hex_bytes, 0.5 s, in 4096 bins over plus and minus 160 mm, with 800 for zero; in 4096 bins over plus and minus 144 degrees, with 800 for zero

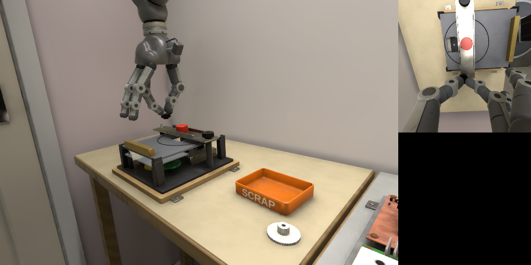R -101 83 625, 0 100 0, -80 0 -60, 2, tips 0 -14 176, 30 97 175, 0 11 178, -30 97 175. Camera 1028, -2 25 97, 100 7 0

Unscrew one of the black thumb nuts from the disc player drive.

8F84989487FC803B1CFFF800800800800800800800800800800800800
